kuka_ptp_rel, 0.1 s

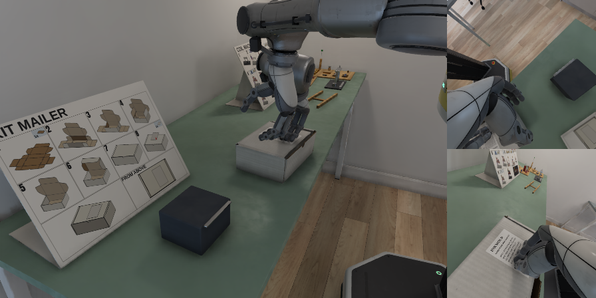R joints 104 15 -104 77 -76 89 6, 538 58 873, 21 15 -97, -25 -95 -20, 0, tips 18 46 134, 25 54 135, 6 52 134, -11 55 131. L joints 90 76 -86 106 -80 77 32, 578 271 994, 65 -18 -74, 71 -19 67, 63, tips 12 -11 134, 25 -91 135, 7 -90 135, -11 -91 132. Torso joints 660. Base. Camera 405 978 1282, 30 -84 -45, -94 -33 0

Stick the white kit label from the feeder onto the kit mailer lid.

R: PTP_REL {A1 0.40, A2 0.62, A3 0.20, A4 0.60, A5 0.19, A6 0.24, A7 -0.03}
L: GRIP(63.7)
